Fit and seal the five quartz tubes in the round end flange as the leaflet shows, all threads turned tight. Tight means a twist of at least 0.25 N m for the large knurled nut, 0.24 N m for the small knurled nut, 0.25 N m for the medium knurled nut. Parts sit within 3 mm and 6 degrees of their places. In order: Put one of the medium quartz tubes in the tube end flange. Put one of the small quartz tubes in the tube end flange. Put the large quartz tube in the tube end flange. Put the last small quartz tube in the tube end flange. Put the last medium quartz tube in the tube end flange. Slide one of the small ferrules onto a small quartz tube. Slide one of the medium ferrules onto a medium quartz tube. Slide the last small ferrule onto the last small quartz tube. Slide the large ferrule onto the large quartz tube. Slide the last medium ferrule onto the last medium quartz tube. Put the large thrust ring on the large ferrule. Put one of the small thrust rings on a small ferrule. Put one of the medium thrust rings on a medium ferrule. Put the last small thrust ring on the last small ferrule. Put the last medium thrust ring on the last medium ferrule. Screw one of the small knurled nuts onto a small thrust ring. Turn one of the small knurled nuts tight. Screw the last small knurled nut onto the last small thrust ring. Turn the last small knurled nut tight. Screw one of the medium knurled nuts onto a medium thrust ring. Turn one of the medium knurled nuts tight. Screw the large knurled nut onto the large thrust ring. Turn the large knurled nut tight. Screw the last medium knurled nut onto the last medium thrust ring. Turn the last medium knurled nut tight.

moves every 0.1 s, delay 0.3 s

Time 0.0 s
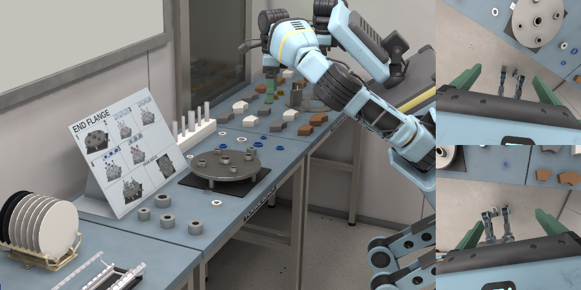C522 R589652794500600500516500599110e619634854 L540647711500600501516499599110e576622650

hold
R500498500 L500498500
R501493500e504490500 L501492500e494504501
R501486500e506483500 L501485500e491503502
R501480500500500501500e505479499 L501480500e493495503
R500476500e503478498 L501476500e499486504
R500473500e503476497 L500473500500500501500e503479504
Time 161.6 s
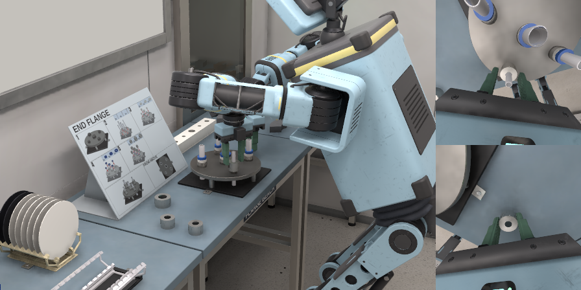C522 R529718789500600500457500590034e588640831 L512703722500600500583500555042e482626656

R474466476 L483482478500481500500
R472470474500498500500e471484482 L476488469500481500500
R470473472500497500500e468486478 L472494464500482500500
R469480471500497500500e468489475 L471500463499482500500
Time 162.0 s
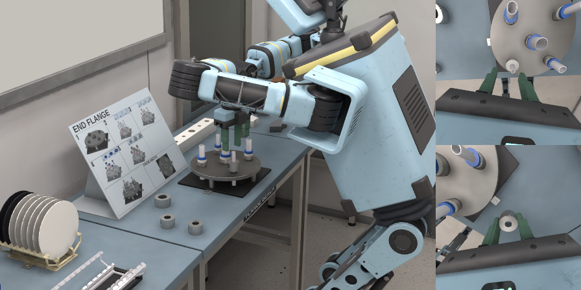C522 R520702780500600501454499589034e581633828 L510691719500600501565500576052e482618651

R469488471500498500500 L472505463499482500500
R473496476 L472509464500482500500
R482505483500499500500 L473514464500481500500
R489504491 L473515465500481500500e508510464
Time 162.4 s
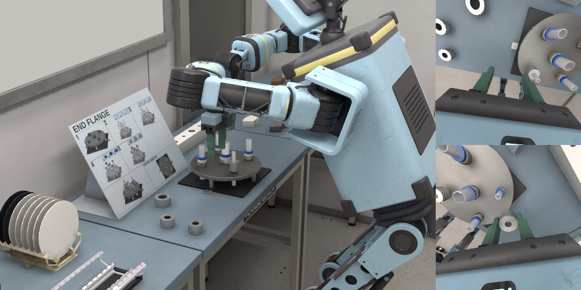C522 R507691768500600500451500587034e567628819 L498689704500600500541500591058e483617633

R496502497 L474518465500482500500e510509467
L474519466500482500500e511510469
R500499500 L474519466499481500500e510511474
R500499500500499500500 L474521467499481500500e510511477
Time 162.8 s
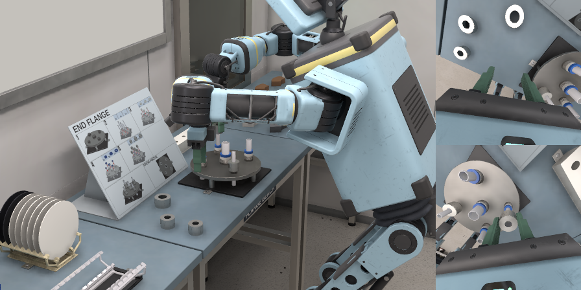C522 R500692762500600501450500586034e558628810 L486695688500600501514499599058e486621615

L475522467500482501500e511511477
L475520468500482501500
L477519469500482500500
R500500500 L481517475500484500500
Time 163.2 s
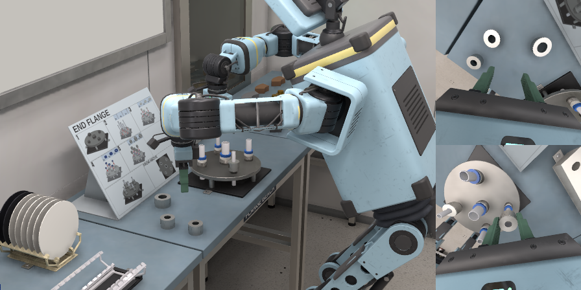C522 R500692762500600501449500586034e558629811 L474704673501600500486500599058e490626603

L487514483500487500500
L493509491500492500500
hold
hold
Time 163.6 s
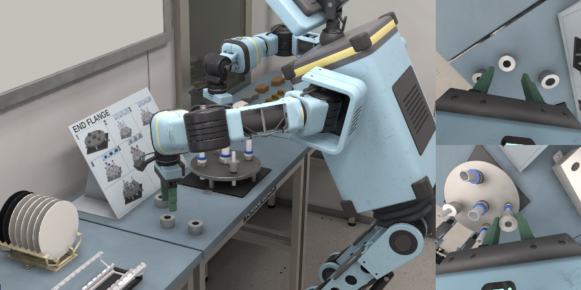C522 R500692762500600501449500586034e558629811 L465712661500600501461500592058e494630596

hold
L500500500
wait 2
R500502500
R500506500
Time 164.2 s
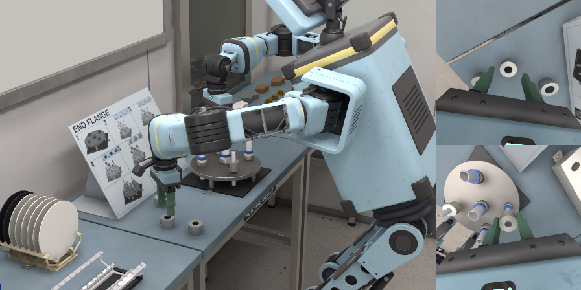C522 R500692762500600501449500586034e558629811 L464713660500600501457500590058e495631595

R500512500
R500515500
R500513500
R500510500
R500508500
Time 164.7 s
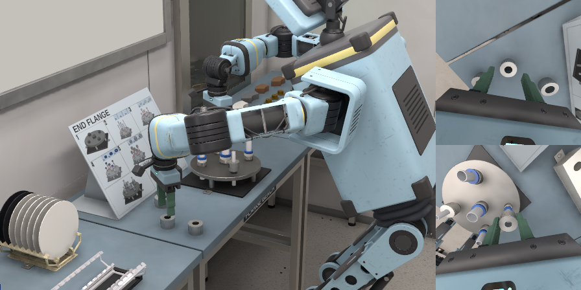C522 R500695762500600501449500586034e558630810 L464713660500600501457500590058e495631595

R500509500
R500512500
R500515500e500505499
R500516500e500505499
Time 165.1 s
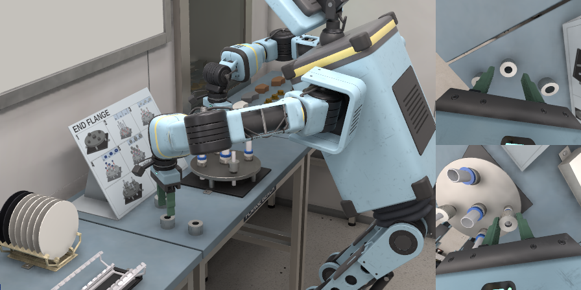C522 R500700762500600501449500586034e558633810 L464713660500600501457500590058e495631595

R500515500
R501511500
hold
hold
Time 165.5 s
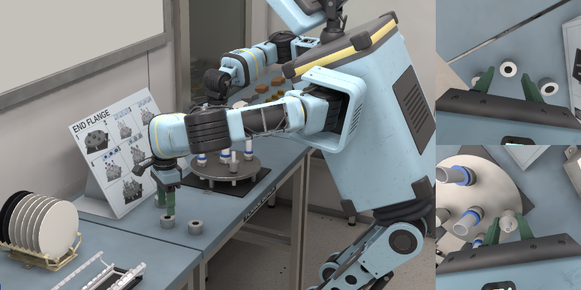C522 R500706762500600501449499586034e558635810 L464713660500600501457499590058e495631595

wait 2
R499502500499523500500
R499502500499546500500
R499502500500554500500
R499502500500556500500
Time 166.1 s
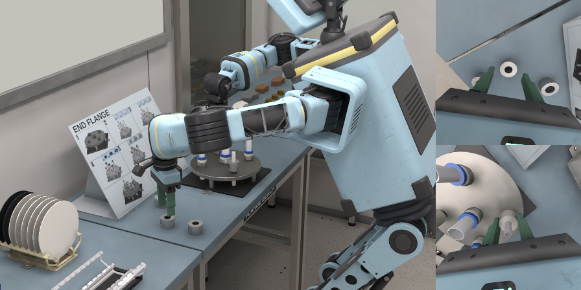C522 R500708762500600501449500586034e557637810 L464713660500600501457500590058e495631595

R500502500499556500500e499500500
R500502500499556500500
R499502500499556499500
R499502500499555499500
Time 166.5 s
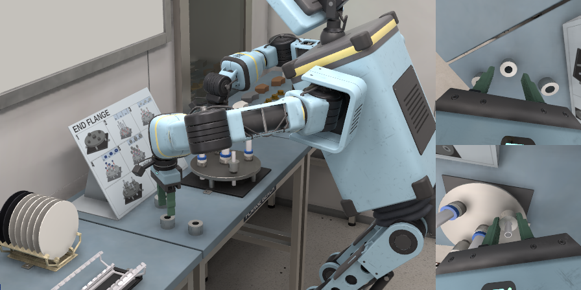C522 R500708762500600501520500598034e558638810 L464713660500600501457500590058e495631595

R499502500500555500500
R499502500500556500500
R499502500500556500500e500501500
R499502500500556500500
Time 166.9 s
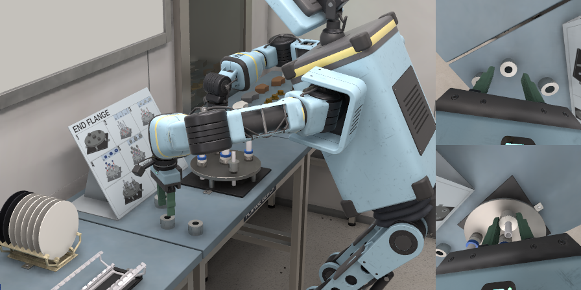C522 R500708762500600500585500552034e558638810 L464713660500600501457500590058e495631595

R499502500499556499500
R499502500499555499500
R499502500500556499500
R499502500500556499500e500500499
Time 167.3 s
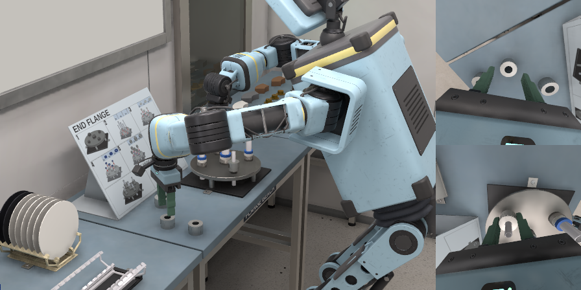C522 R500708762500600501596501472034e558638810 L464713660500600501457500590058e495631595

R499502500500556499500
R499502500499556499500
R499502500499556500500
R499502500499556500500
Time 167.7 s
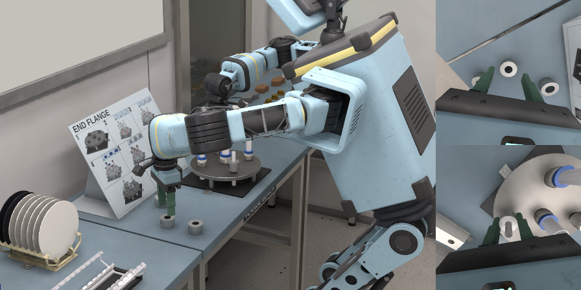C522 R500708762500600500545501411034e558639810 L464713660500600501457500590058e495631595

R499502500499556499500e500501500
R499502500499556499500
R499502500499556500500
R499502500499556500500
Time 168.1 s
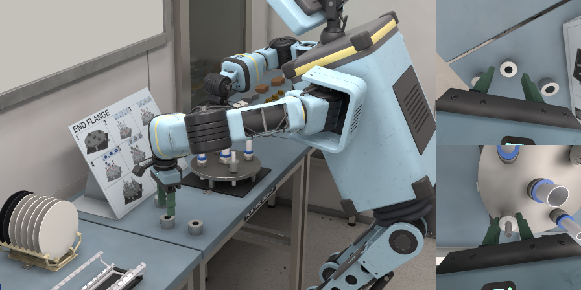C522 R500708762500600501465501406034e558640810 L464713660500600501457500590058e495631595

R499502500499556500500
R499502500499556500500
R499502500500556500500e500501500
R499502500500552500500
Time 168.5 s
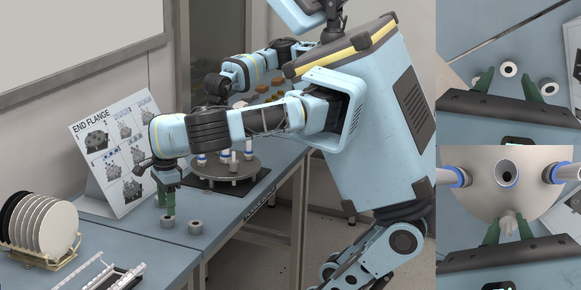C522 R500708762500600500408500461034e558641810 L464713660500600501457500590058e495631595

R499502500499533500500
R499502500499513500500
hold
hold
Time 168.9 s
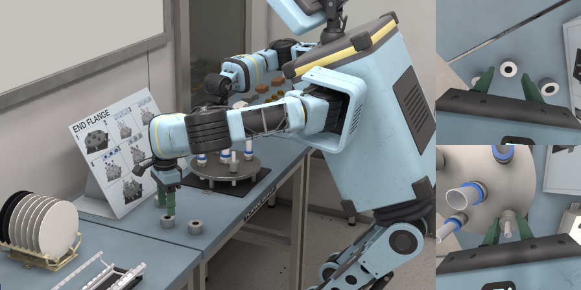C522 R500709762500600501408499539034e558641810 L464713660500600501457500590058e495631595

R499502500500500500510
R499502500500500500509
hold
hold
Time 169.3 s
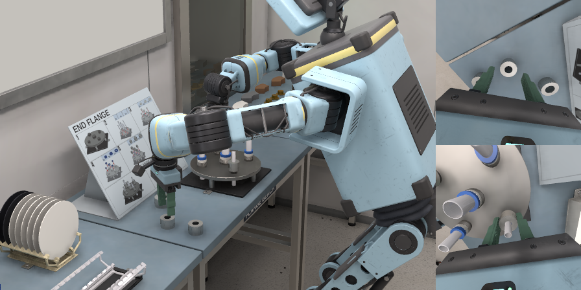C522 R500709762500600500413500549034e559642810 L464713660500600501457500590058e495631595

R501500500500497500500
R501500500500479500500
R500500500500459500500
R500500500500449500500
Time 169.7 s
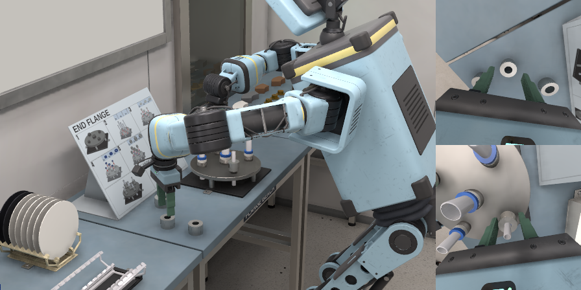C522 R500709762500600500413499549043e558642810 L464713660500600501457500590058e495631595

R500500500500448500500
R500500500500447501500e499495500
R500500500500447501500
R500500500500447501500
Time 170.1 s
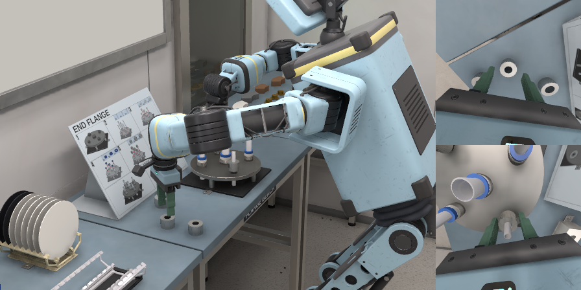C522 R500709762500600500400500501043e558642810 L464713660500600501457500590058e495631595

R500500500500448501500
R500500500500448500500
R500500500500448500500e499496499
R500500500500448501500
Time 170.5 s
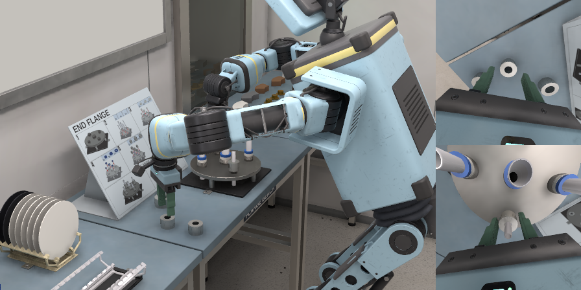C522 R500709762500600500429500429043e558641810 L464713660500600501457500590058e495631595

R500500500500447501500
R500500500500448501500
R500500500500448501500
R500500500501448500500
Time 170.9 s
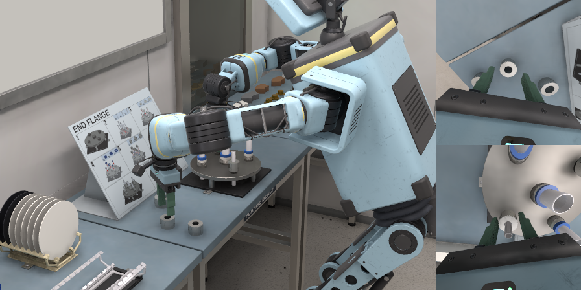C522 R500709762500600500500500400043e558639810 L464713660500600501457500590058e495631595

R500500500501447500500e499496499
R500500500500447500500
R500500500500448501500
R500500500500448501500
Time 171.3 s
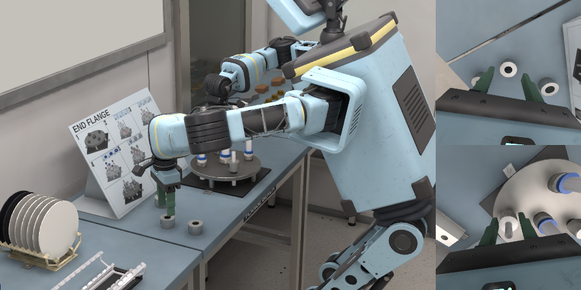C522 R500709762500600500570500429043e558639810 L464713660500600501457500590058e495631595

R500500500500448500500
R500500500500448500500e499496499
R500500500500447500500
R500500500500447500500
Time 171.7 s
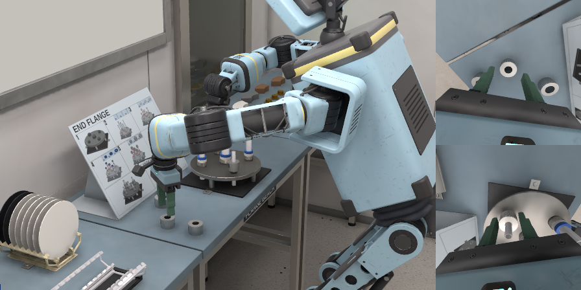C522 R500709762500600500600500499043e558639810 L464713660500600501457500590058e495631595

R500501500500452500500
R500500500500470500500
R500500500500489500500
hold
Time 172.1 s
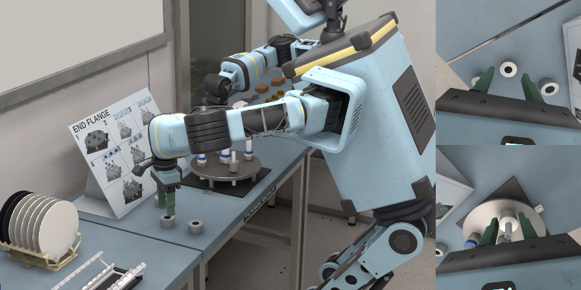C522 R500709762500600500571500571043e558638810 L464713660500600501457500590058e495631595

R500500500500500500482
hold
hold
hold
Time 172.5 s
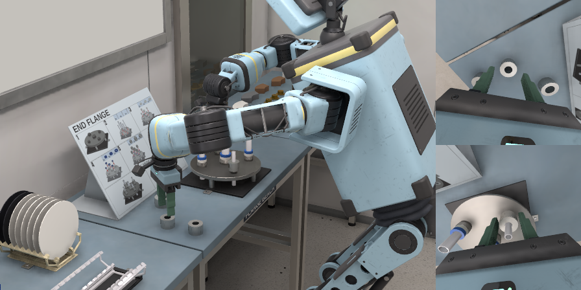C522 R500709762500600500550500587043e558638810 L464713660500600501457500590058e495631595

R500500500500504500500
R500500500500522500500
R500500500500541500500
R500500500500550500500e500499500
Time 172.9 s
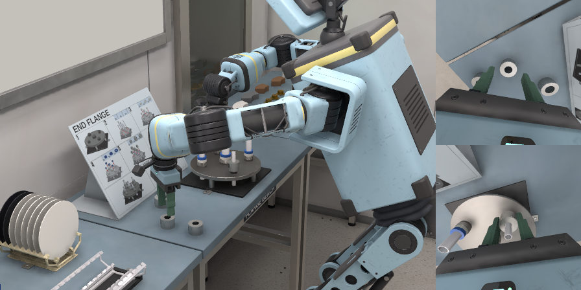C522 R500709762500600500549500587034e558638810 L464713660500600501457500590058e495631595

R500500499500552500500
R500500499500553500500
R500500499499553499500
R499500499499552499500
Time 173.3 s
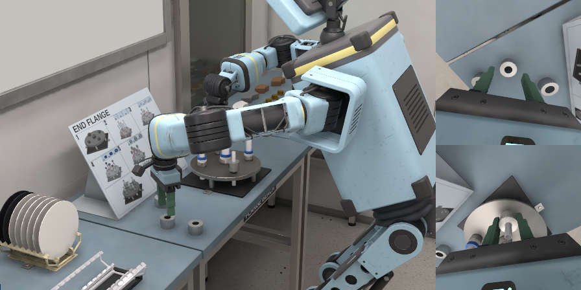C522 R500709762500600500586500552034e558638810 L464713660500600501457500590058e495631595

R499500499500553500500e500499500
R499500499500553499500
R499500499500552499500
R499500500500553499500
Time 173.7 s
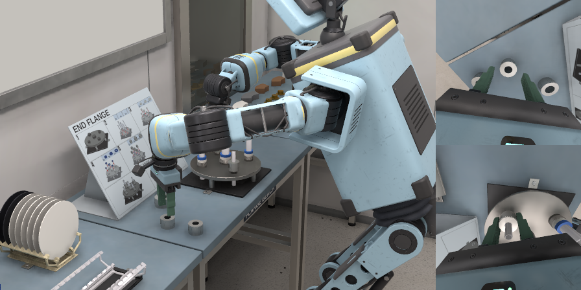C522 R500709762500600500597500476034e558639810 L464713660500600501457500590058e495631595

R499500500499553500500
R499500500499552500500e499500500
R499500500499552499500
R499500500499553499500
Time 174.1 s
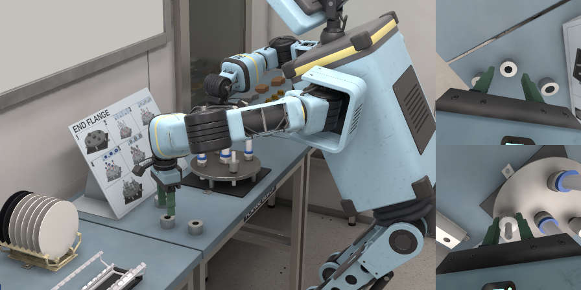C522 R500709762500600501551501414034e558639810 L464713660500600501457500590058e495631595

R499500500499553499500
R499500500499553500500
R499500500499553500500
R499500500499552500500
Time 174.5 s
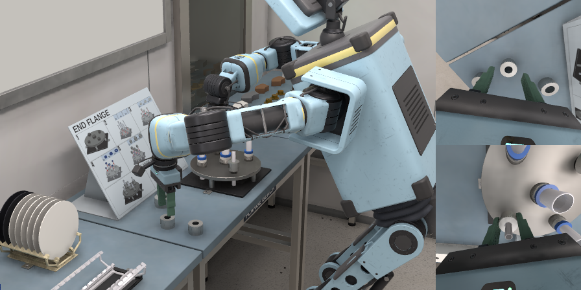C522 R500709762500600501476501403034e558640810 L464713660500600501457500590058e495631595

R499500500499552500500e500500500
R499500500500553500500
R499500500500552500500
R499500500499553499500
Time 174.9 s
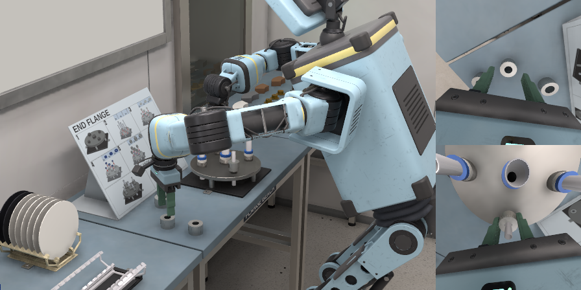C522 R500709762500600500415500448034e558641810 L464713660500600501457500590058e495631595

R499500500499549499500
R499500500500531500500
hold
hold
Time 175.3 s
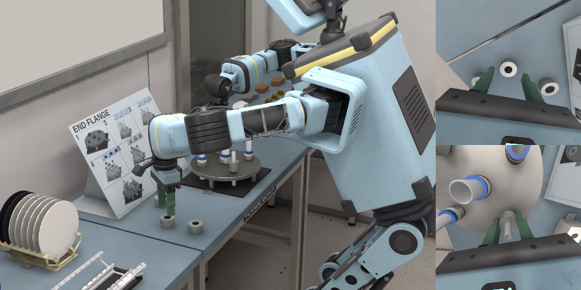C522 R500709762500600500403500524034e558642810 L464713660500600501457500590058e495631595

R499500500500500500500
R499500500500500500510
R499500500500500500509
hold
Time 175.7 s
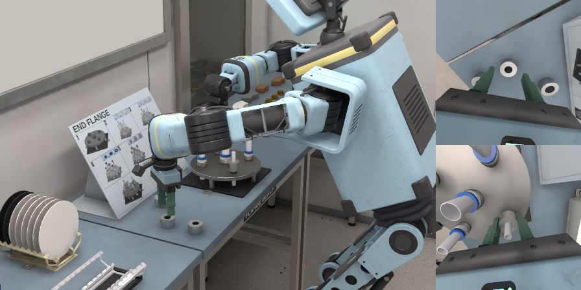C522 R500709762500600500413500550034e559643810 L464713660500600501457500590058e495631595

hold
R501500500500496500500
R501500500500478500500
R500500500500458500500e500496500
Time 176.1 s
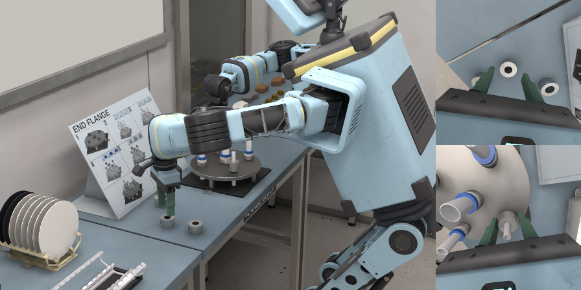C522 R500709762500600500414500550043e558643810 L464713660500600501457500590058e495631595

R500500500500449500500
R500500500500448500500
R500501500500448501500
R500500500500447501500e499495500
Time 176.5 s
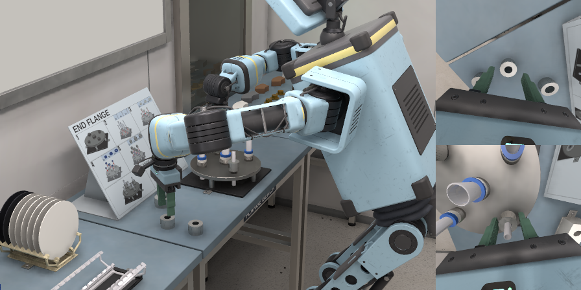C522 R500709762500600500401500510043e558642810 L464713660500600501457500590058e495631595

R500500501501447501500
R500499500500447501500
R501500500500448500500
R500500500500448500500
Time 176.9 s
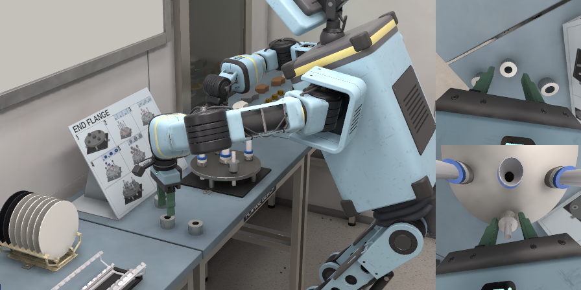C522 R500709762500600500422500437043e558641810 L464714660500600500457500590058e495631595

R500500500500448501500
R500500500500448501500e500496500
R500500500500447500500
R500500500500447500500
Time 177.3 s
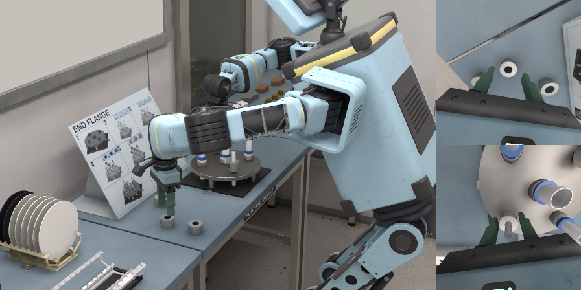C522 R500709762500600500489500401043e558640810 L464713660500600501457500590058e495631595

R500501500500448501500
R500500500500447501500
R500500500500447501500e499496500
R500500500500448500500
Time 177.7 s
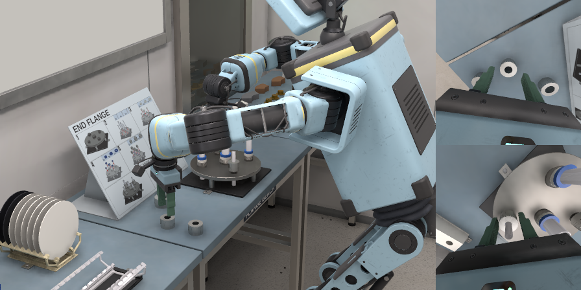C522 R500709762500600500562500422043e558639810 L464713660500600501457500590058e495631595

R500499500500448500500
R500499500500448501500
R500500500500448501500
R500501500500448500500
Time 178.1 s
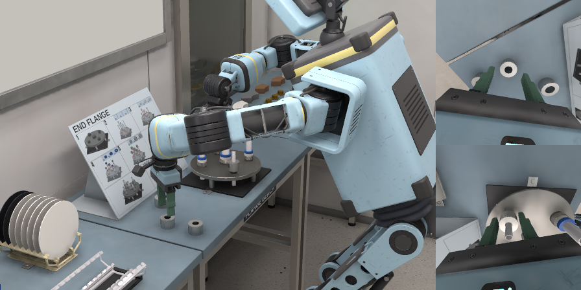C522 R500709762500600500599500489043e558638810 L464713660500600501457500590058e495631595

R500501500500447500500e499497499
R500500500500451501500
R500499500500470501500
R500500500500489500500
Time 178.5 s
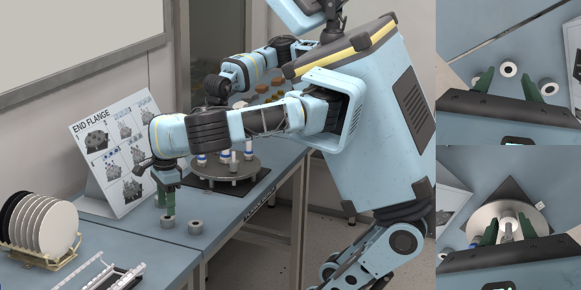C522 R500709762500600500578500563043e558639810 L464713660500600501457500590058e495631595

hold
R500500500500500500482
R500500500500501500500
hold
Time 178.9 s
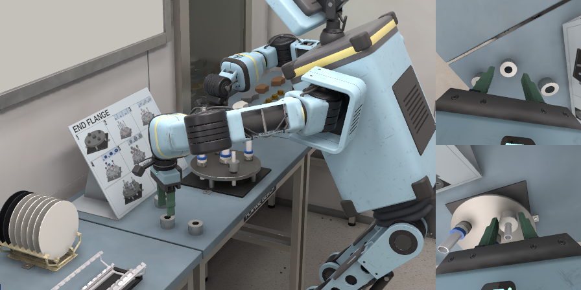C522 R500709762500600500549500587043e558638810 L464713660500600501457500590058e495631595

hold
R500500500500504500500
R500500500500522500500
R500500500500541499500
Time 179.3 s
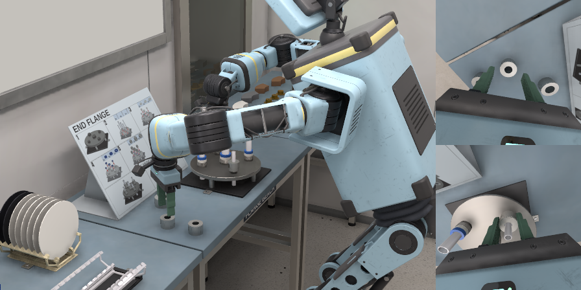C522 R500709762500600500550500587034e558638810 L464713660500600501457500590058e495631595

R500500500500550499500
R500500499500553500500
R500500499500552500500e500498500
R500500499500552499500
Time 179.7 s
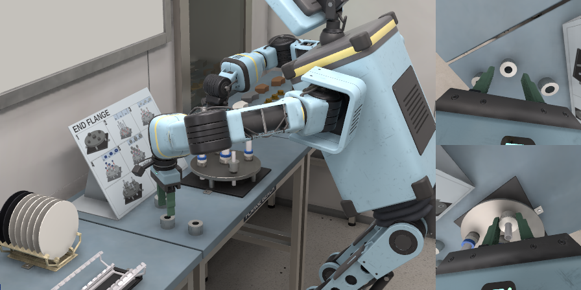C522 R500709762500600500580500559034e558638810 L464713660500600501457500590058e495631595

R499500499500552499500
R499500499500553500500
R499500499500553500500
R499500499499553500500
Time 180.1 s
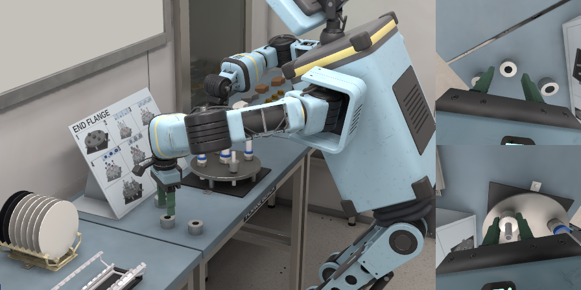C522 R500709762500600500599500485034e558638810 L464713660500600501457500590058e495631595

R499500499499552499500e500500500
R499500499499552499500
R499500500500553499500
R499500500499553499500
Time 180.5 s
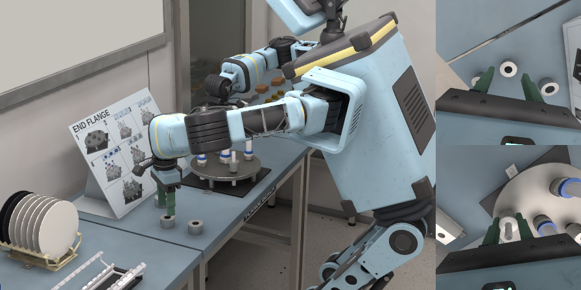C522 R500710762500600500560501420034e558639810 L464713660500600501457500590058e495631595

R499500500499552500500
R499500500499552500500
R499500500499553500500
R499500500499553500500e500500500
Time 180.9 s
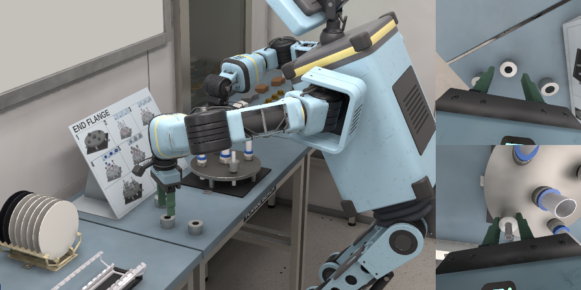C522 R500710762500600501486501401034e558640810 L464713660500600501457500590058e495631595

R499500500499553499500
R499500500499552499500
R499500500499552500500
R499500500500552500500
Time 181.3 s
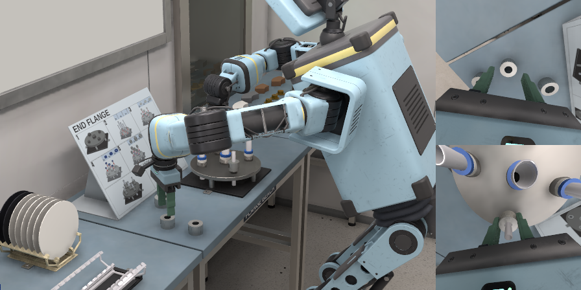C522 R500710762500600501420500440034e558641810 L464713660500600501457500590058e495631595

R499500500500553500500
R499500500500549500500e500500500
R499500500500530500500
R499500500500512500500
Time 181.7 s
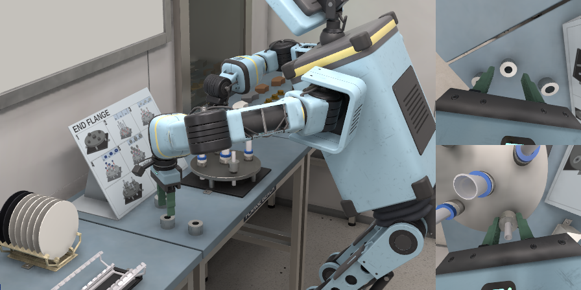C522 R500710762500600500401500514034e558642810 L464713660500600501457500590058e495631595

hold
hold
R499500500500499500510
hold
